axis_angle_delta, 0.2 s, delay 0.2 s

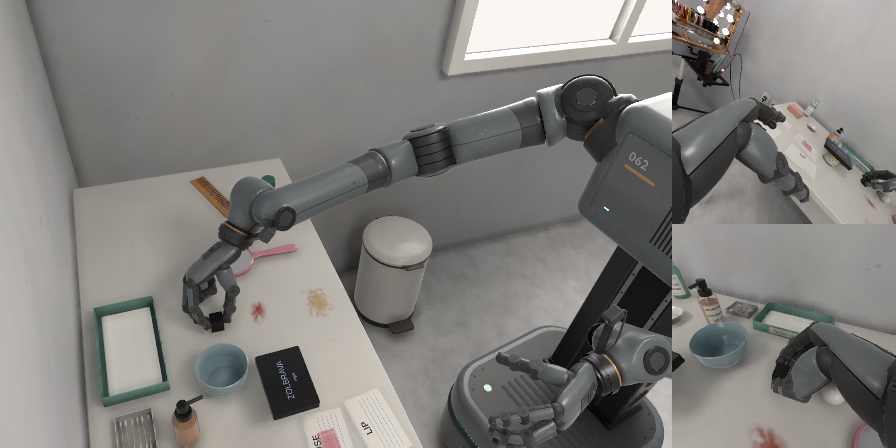R 786 -303 24, 8 49 -87, 98 -18 -1, 18, tips 17 28 123, 25 62 125, 6 62 125, -13 40 59. L 480 75 108, 65 -69 -32, -73 -69 0, 96, tips 17 13 122, 29 -106 124, 6 -107 125, -18 -107 121. Camera 971 306 838, -42 -61 -68, -86 50 8

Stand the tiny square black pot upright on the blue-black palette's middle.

right position: -0.3 1.2 4.0; rotation: -0.08 -0.05 1.00 0.2; gripper: 0.3; thumb: 0.1 1.0 -0.2; index: 0.0 -0.5 -0.2; middle: 0.0 -0.5 -0.2; ring: 0.0 0.1 -0.2
left position: 0.0 0.0 0.0
